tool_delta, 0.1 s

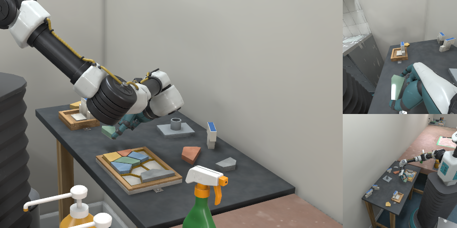R -151 695 1642, -69 71 -17, -23 1 97, 45, tips 15 5 124, 15 86 126, 7 44 64, -10 41 58, -21 41 52. Camera 764, 2 36 93, 100 -4 0

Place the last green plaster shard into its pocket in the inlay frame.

R471463469514504485485t500507500i500493500m500500500r500500500l501500500
